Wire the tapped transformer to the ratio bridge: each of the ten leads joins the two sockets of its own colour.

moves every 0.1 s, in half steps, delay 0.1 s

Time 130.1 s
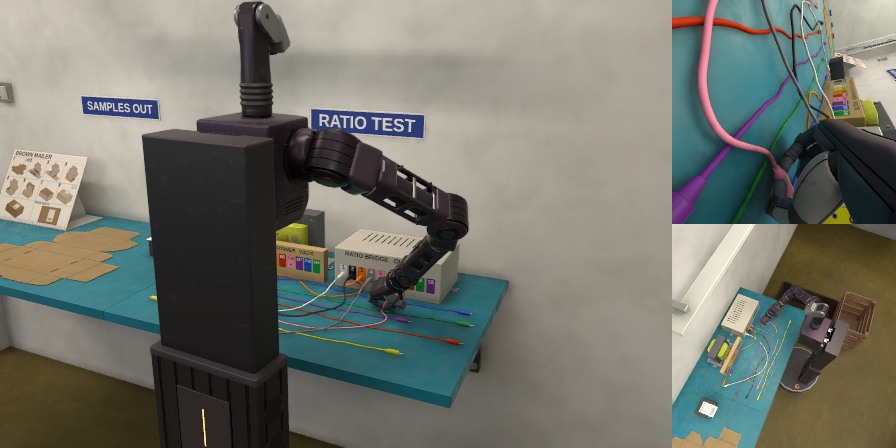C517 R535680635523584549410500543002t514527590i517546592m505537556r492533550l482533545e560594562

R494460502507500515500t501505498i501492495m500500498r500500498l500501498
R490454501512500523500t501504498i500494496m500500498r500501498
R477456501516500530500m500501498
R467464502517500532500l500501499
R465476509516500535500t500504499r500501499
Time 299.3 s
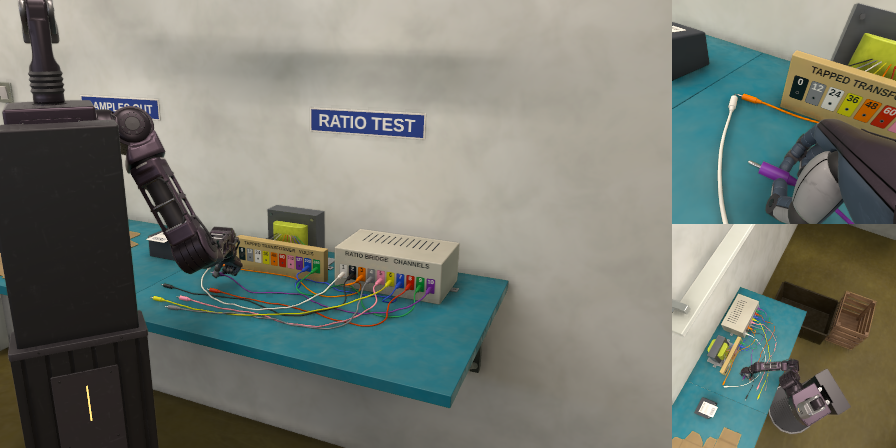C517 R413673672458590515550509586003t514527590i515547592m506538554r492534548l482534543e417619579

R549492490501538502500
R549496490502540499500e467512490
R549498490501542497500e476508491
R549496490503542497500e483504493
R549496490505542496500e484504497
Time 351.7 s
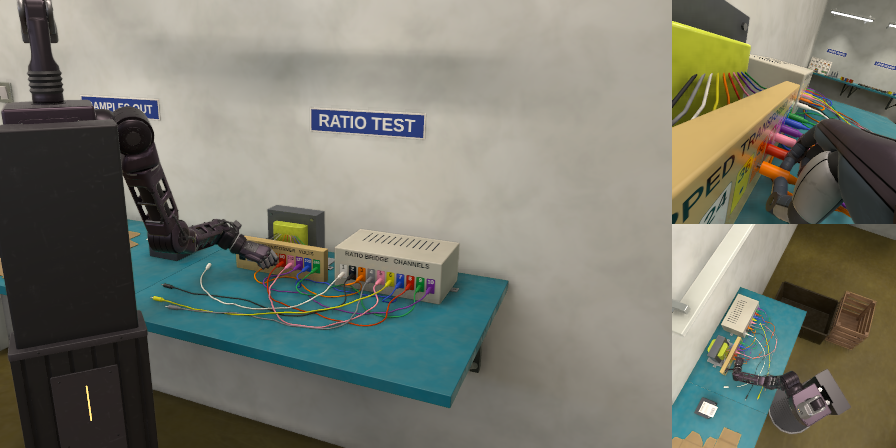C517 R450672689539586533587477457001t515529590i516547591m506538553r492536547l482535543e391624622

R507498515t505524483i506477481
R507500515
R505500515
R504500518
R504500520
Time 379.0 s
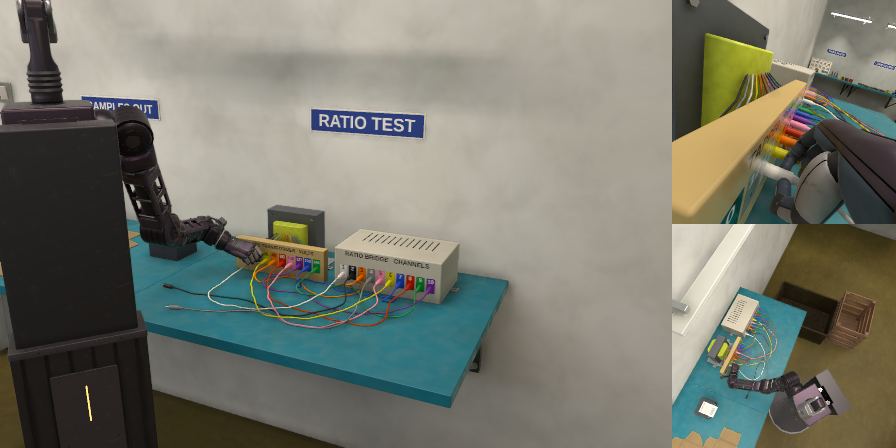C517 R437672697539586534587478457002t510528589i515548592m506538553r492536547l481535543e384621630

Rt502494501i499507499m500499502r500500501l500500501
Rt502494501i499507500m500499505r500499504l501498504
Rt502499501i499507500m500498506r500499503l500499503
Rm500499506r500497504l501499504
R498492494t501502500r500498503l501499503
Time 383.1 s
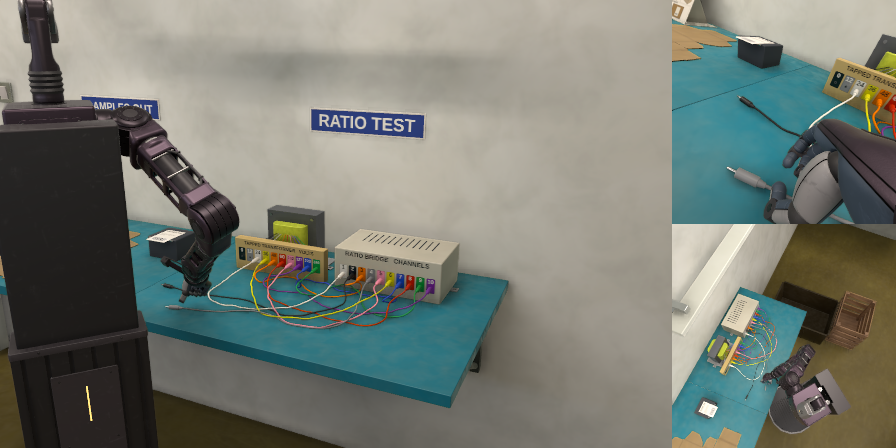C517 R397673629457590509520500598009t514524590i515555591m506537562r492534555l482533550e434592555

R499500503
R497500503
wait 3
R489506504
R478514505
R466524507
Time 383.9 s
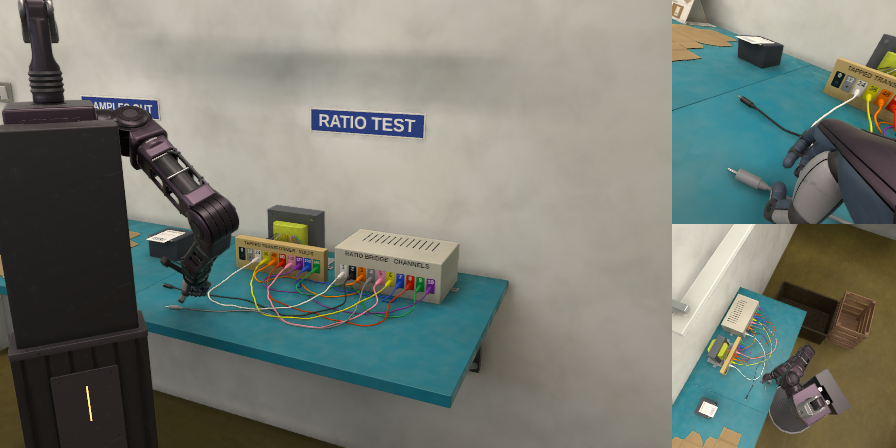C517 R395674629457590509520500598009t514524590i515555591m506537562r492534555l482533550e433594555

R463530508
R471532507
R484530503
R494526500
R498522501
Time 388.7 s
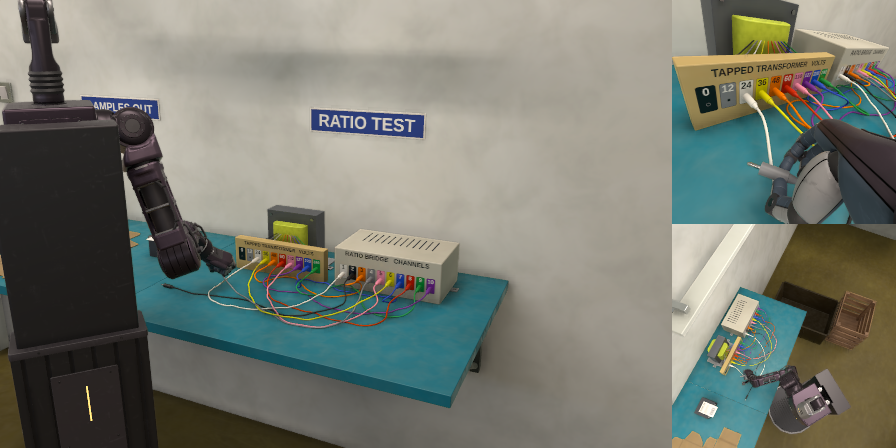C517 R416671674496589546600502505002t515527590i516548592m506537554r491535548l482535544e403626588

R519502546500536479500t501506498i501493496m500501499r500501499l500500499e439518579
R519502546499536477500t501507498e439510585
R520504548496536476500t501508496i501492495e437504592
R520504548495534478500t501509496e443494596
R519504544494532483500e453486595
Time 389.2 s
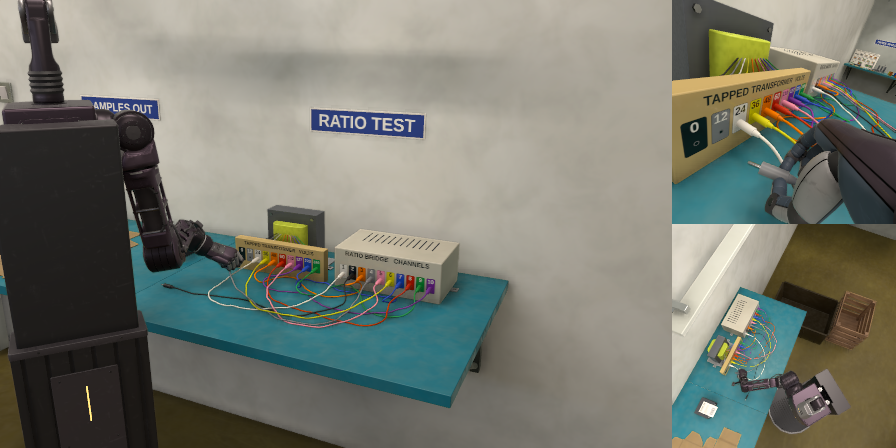C517 R422671685522587543597486478002t515528590i516547591m506538553r491536547l482535543e391629603

R519502540496530489500e464478590
R514502529498522494500e476480569
R507500515501512497500t501505498i501494497l500501500
Ri501495497
Rt501503499i501496498
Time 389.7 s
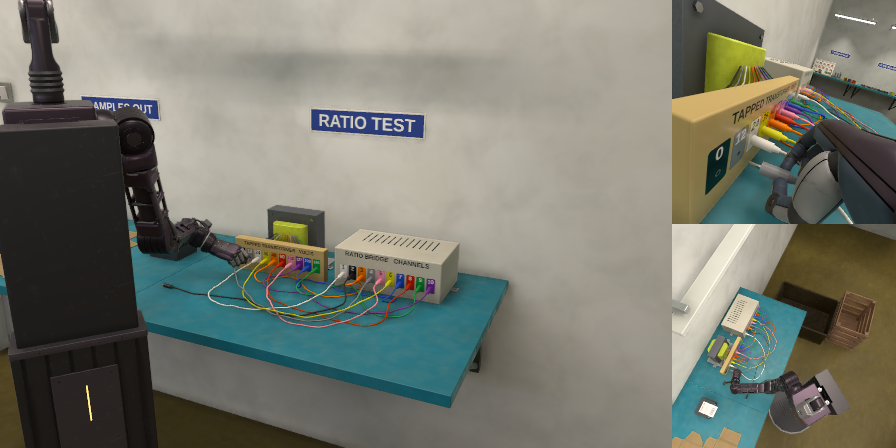C517 R426672693538586535588477459002t515528590i516547591m506538553r491536547l481535543e383625622

R499498498500500500500
Rm500499501r500500501l501499501
R506500504500506500500
R509500510500510500500
R510500511e495488529
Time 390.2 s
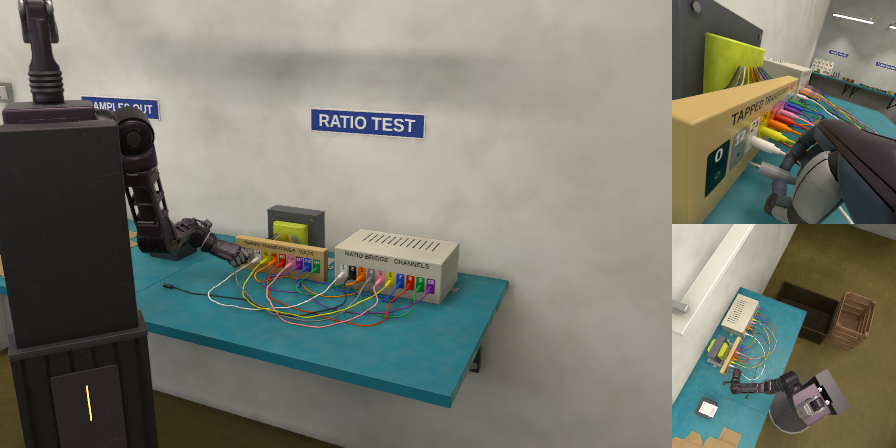C517 R427672694539585534587477457002t515527590i516547591m506537554r491536548l482535544e383624624

R505500509e492492520
R502500508e490494514
R502498506e492494513
R502498506e494494513
R502498506e493496511
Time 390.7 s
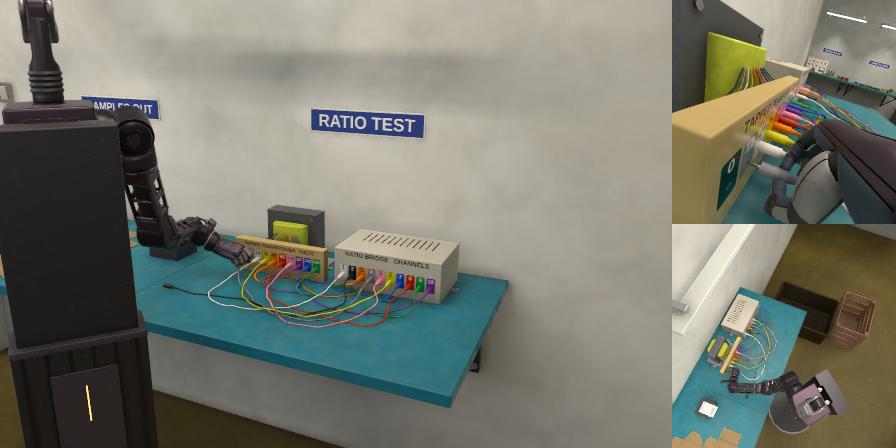C517 R429672696540586533586477455002t515527590i516547591m506537554r491536548l482535544e381622628

hold
hold
hold
hold
hold
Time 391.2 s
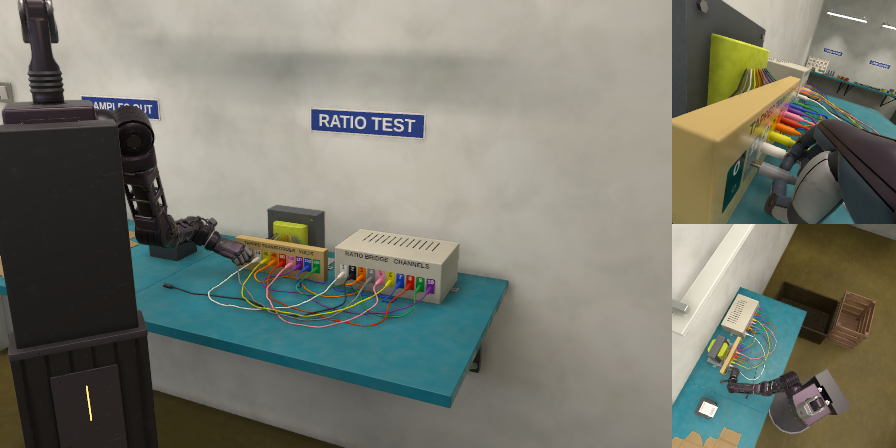C517 R429672697540586533586477455002t515527590i516547591m506537554r491536548l482535544e380622628

hold
R498498501t501507497i501494496m500500501
R496496501t501512495i502490494
R497496503t501512494i502489493m500501500e488496508
R499496504t501512494i502488493m500501499r500500499l500500499e487494511
R500498506
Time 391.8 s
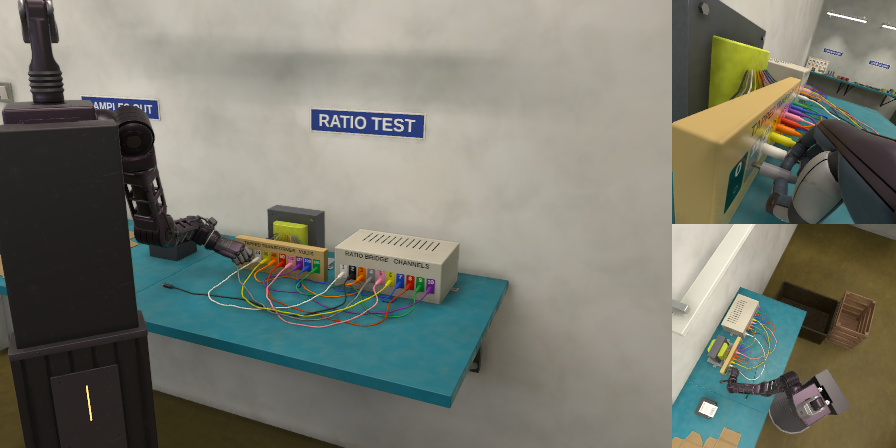C517 R429672697540586533586477455001t515528590i516547591m506538554r491536548l482535544e379622629

R501498508t502515492i502486491m500500499
R503500510t503517491i502483489l500501500
R501500510t503519489i503481487
R502498512t504521487i504480485
R504498513t505523484i505478482
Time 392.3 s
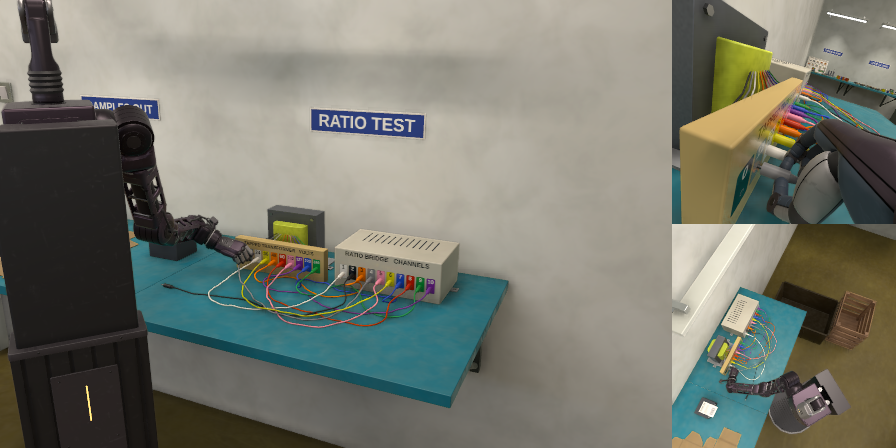C517 R429672699540586533586477455001t514529590i516547591m506538553r491536547l482535543e379620631

R507498515t505524483i506478481
R507498515
R507498517
R506498517
R504498518
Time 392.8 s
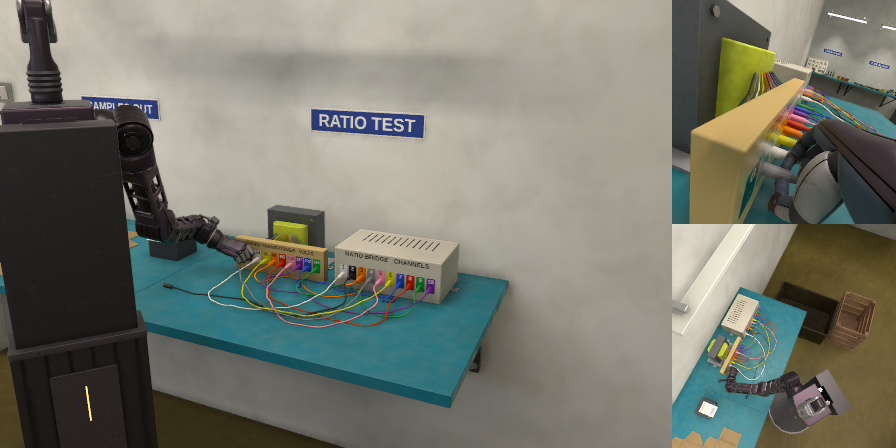C517 R430672700540586533586477454000t513529590i515547591m506538553r491536547l482535543e380619634

R504498520
hold
R506496517
hold
R507496515
R506496511
R503496510
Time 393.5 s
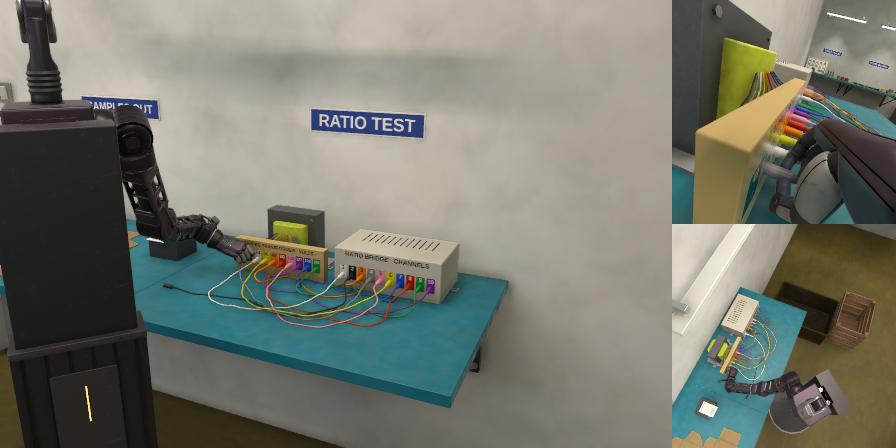C517 R430672700540586533586477454000t512530589i515547591m506538553r491536547l482535543e380619634

R502496508
hold
hold
Rt504518489i504482487
Rt501507497i501493497
Rt500499500i500501500
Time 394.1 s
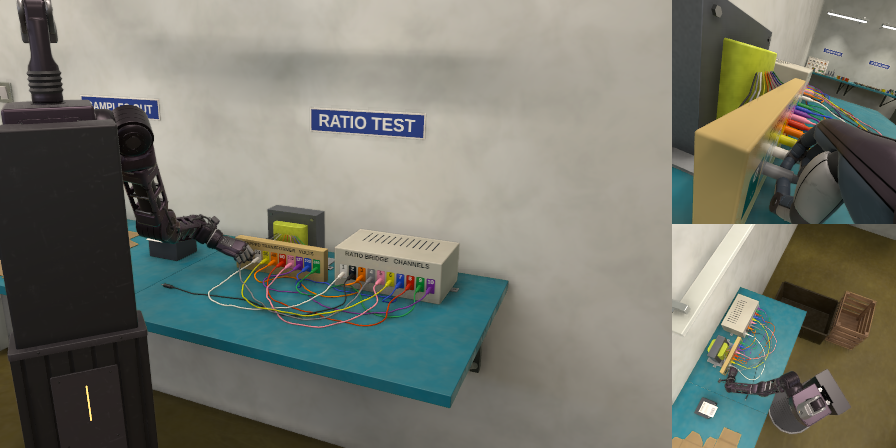C517 R430672700540586533586477454001t512529589i515547591m506538553r491536547l482535543e380619634

Rt501497500i500503500
Rt501495500i499504500
Rt502494500i499506499m500499504r500500501l501498502
Rt502497501i499507500m500498506r500498505l500499502
Ri499506500m499499506r500499504l500499503
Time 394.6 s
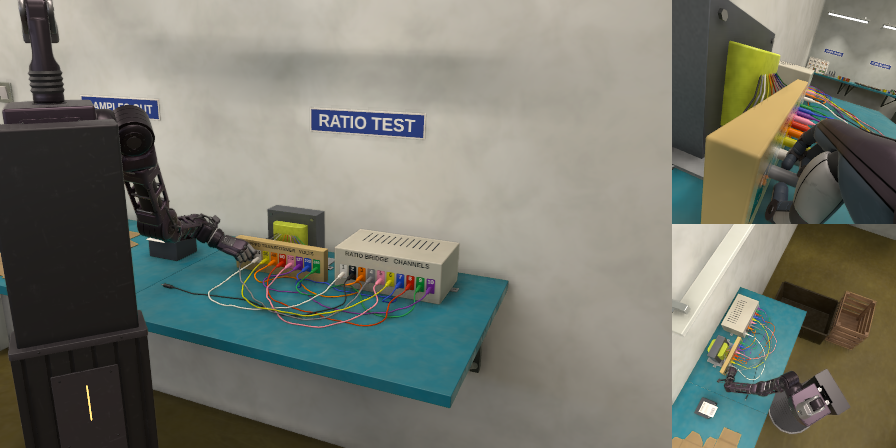C517 R430672702540586533586477455010t514523590i515554591m506537557r492535549l482534544e380619634

R499498498t501501501m499500505
R496484495r500498503
R492468488500498500500i500499500m500500502r500498503l501498503e476512478
R480452477499490503500i500498500e459522457
R472446465497482505500m500500501
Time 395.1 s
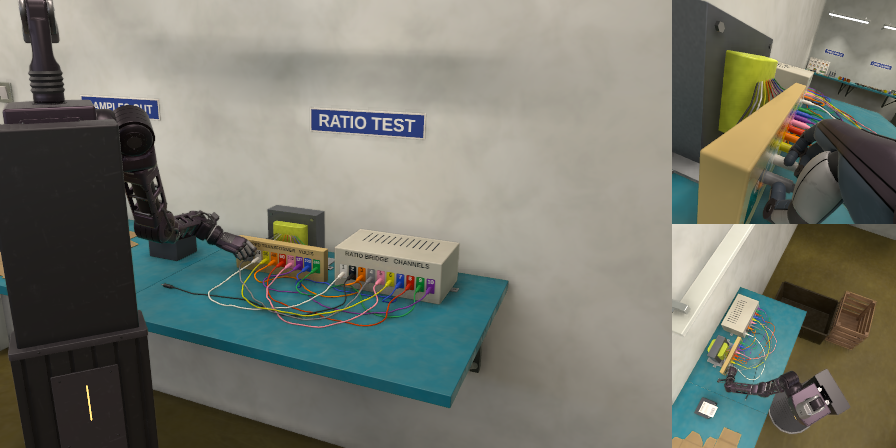C517 R430668700539586533587478456010t514524591i514557591m505536562r492533554l482533548e379620632

R464454461496472506500r500501501l500500501e479532423
R460468462494464506500e508532415
R457482466492460507500r500501501e525528416
R455486466492458509500l500501501e530522419
R455488466494458508500e532516422
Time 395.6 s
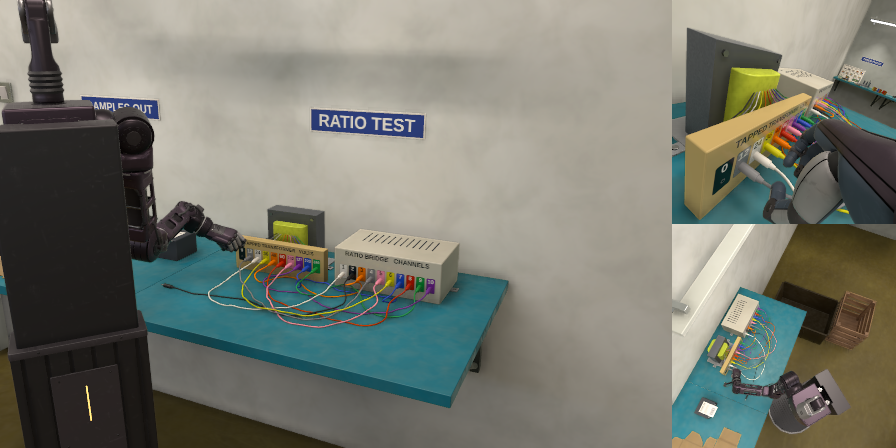C517 R420660692525589537596481481009t515524591i514556591m505536562r492534555l482532549e375627614

R455488466494458506500e533512426
R455492466496458506500e528508430
R456496468496458506500e523504434
R456498468496458508500e523500436
R456498468497458505500e528496438
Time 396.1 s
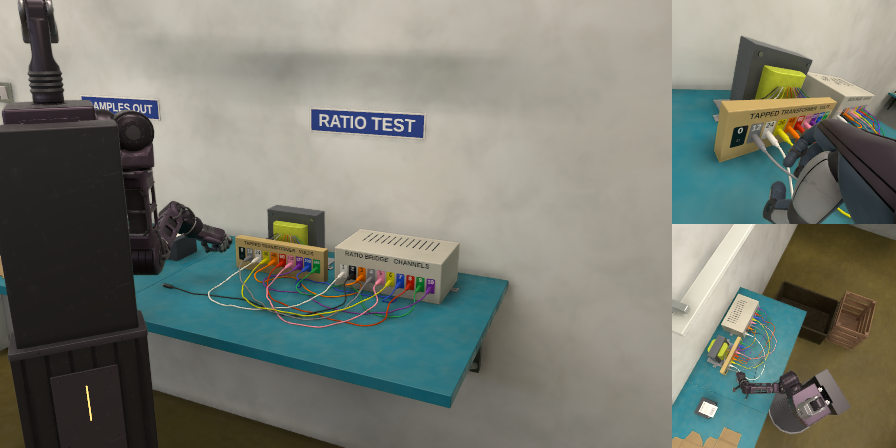C517 R408658683504592539597487520009t515524591i514556591m505536562r492534556l482533550e383630594

R455500466497458505500
R458500467497458505500
R459502469498460507500
R457504470498460507500e559486456
R457510470498458507500e585478464
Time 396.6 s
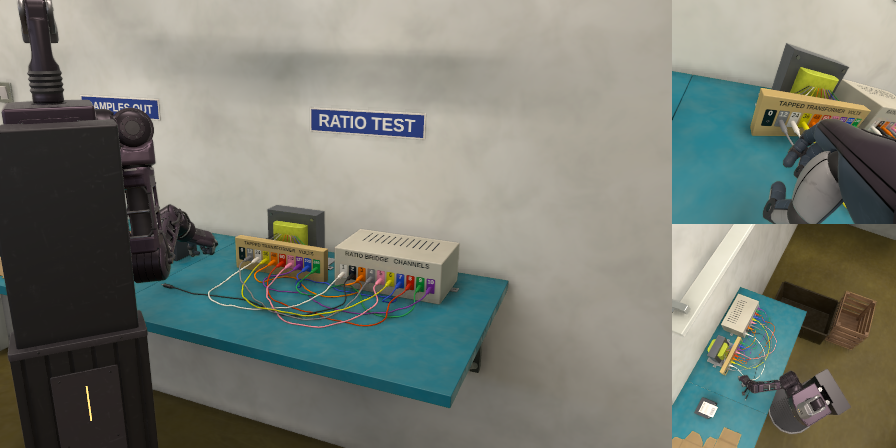C517 R398658676487593535585492552009t515524591i514556591m505536562r492534556l482533550e392628580

R456516468497456505500e605470474
R458526467498458507500e599466481
R456534468499458509500e577468484
R457544470499460511500e556474486
R459550471499460511500
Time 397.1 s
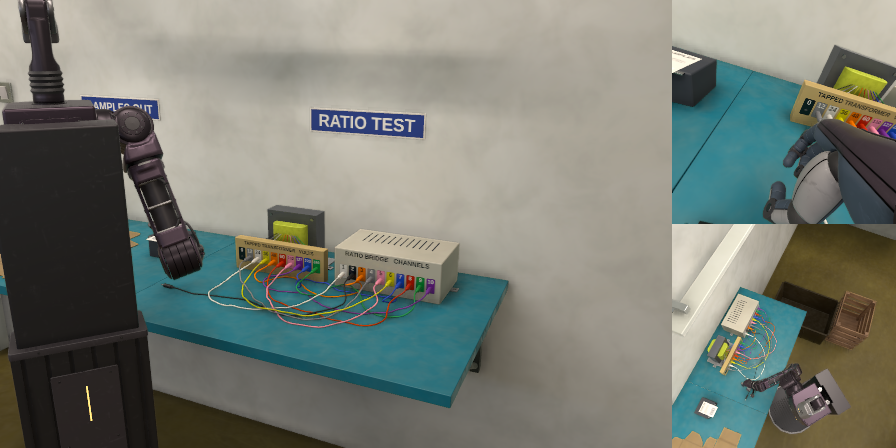C517 R388664668472592528565497576009t515524591i514556591m505536562r492534556l482533550e409622576

R467548475499466509500
R475540481501474508500
R485522492
R492508496501494502500
hold
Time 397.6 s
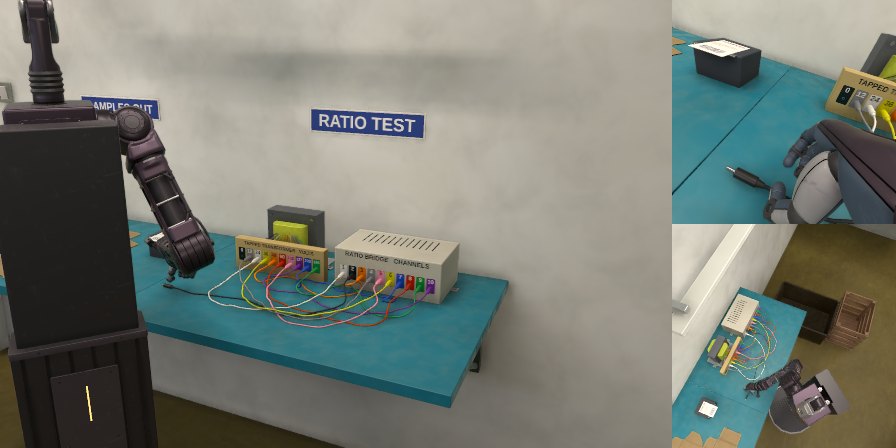C517 R381672664461590521547500588009t515524591i514556591m505536562r492534556l482533550e417618574

R498500501
hold
R493504504
R486510509
R475518514500502500500
R468526519
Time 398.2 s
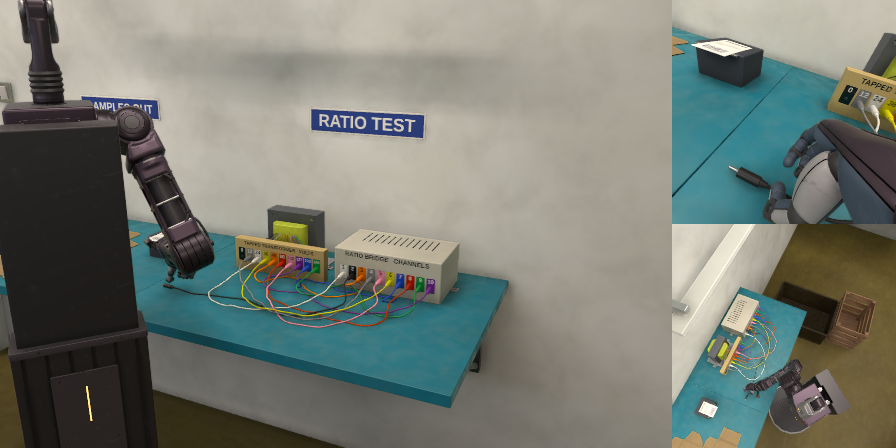C517 R380674664461590521547500588009t515524591i514556591m505536562r492534556l482533550e415620576

R468532517
R478532511
R491528505499502498500
R498524501
R500518500
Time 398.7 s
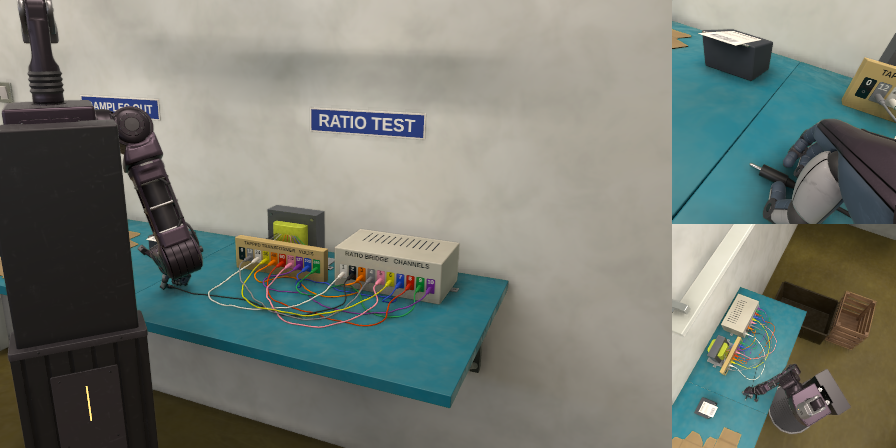C517 R375681667462590521548500588009t515524591i514556591m505536562r492534556l482533550e408623578

R497510499500500500500
hold
Rt500503499i501497499m500500499r500500499l500500499
Rt500506498i501493498m500500497r500500497l500500498
Rt500509497i501491497l501500498
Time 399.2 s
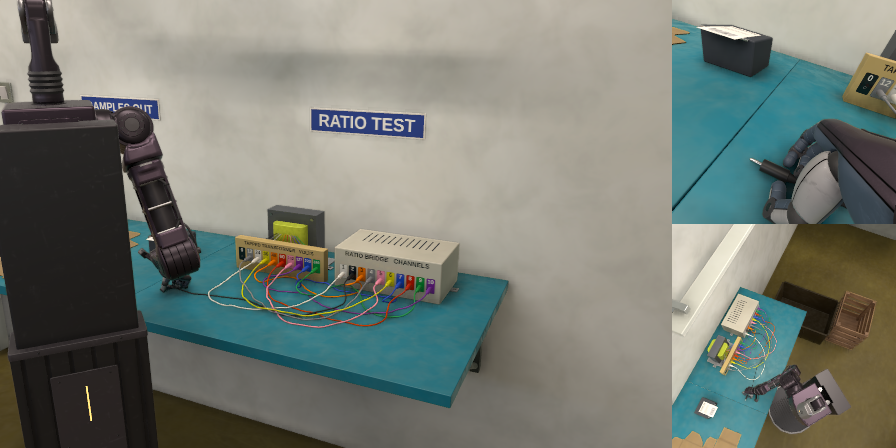C517 R375682667462590521548500588008t515525589i515554591m505536562r492534555l482533550e407623578

Rm500500497l501500498
Rt500506498i501495498m500500497r500500498l501501498
R501500502t500506499r500500498
R499498503m500500497r500500498l500500498
R499496503t500507498i501494498r500500498l500500498
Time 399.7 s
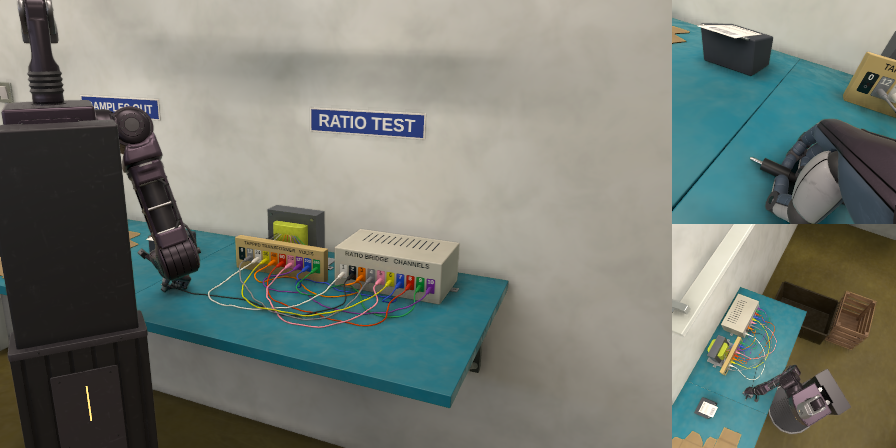C517 R375682667462590521548500588001t515530589i516550589m505536557r492534551l483534546e407623578

R498494501m500500498r500500498
R499482498500504500500t501504498i501495499m500501498r500500498l500500498
R503470497502510499500t500502500i500498500r500501498e498496486
R509460495504522499500l500501499e487498479
R516460497506534498500t500502499e479502480
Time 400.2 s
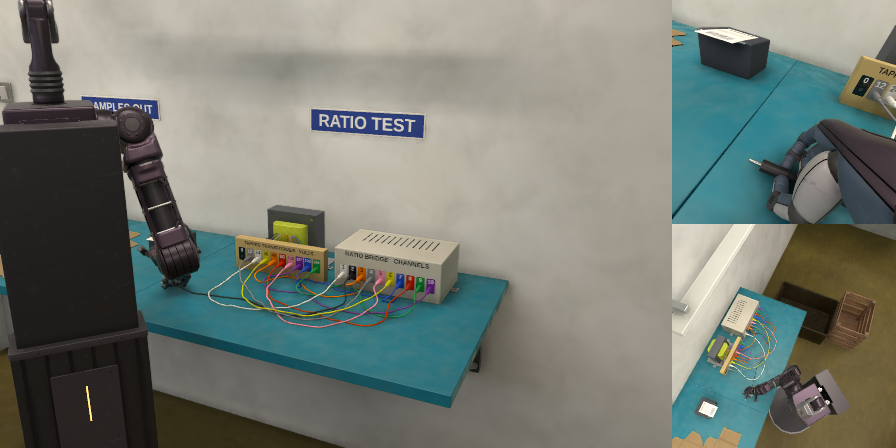C517 R376678667463590523552499585001t515530590i515550591m505537554r492534548l482534544e407623576

R526468502505540496500t501504498i501496498r500501500e475504487
R535478512505540496500t501505498e479506500
R542488518505540496500t501504499e485508511
R545492521505542496500i500496499e490510520
R545494523504542494500e490510526
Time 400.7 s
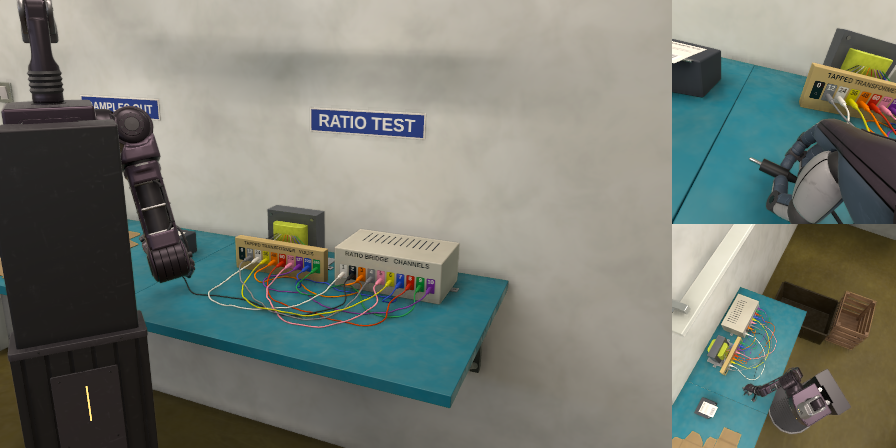C517 R384672669475589537577495564001t515530590i516550591m505537553r492535548l482535544e402625576

R545494523504540494500t500504498e480510528
R546494525504540494500e469512527
R545496523504540494500e461514529
R544496526502542493500e461516536
R542496526502542493500
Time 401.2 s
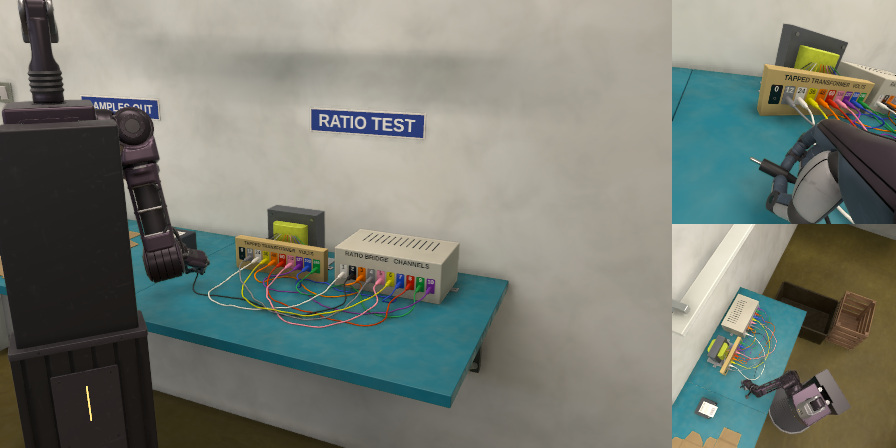C517 R397671676493588546593489535001t515530590i515550592m505537553r492535548l482535544e396627583

R541498531502542493500
R540500531502540493500
R538500534502540493500
R537500536502540493500
R536502539502540493500i501496498
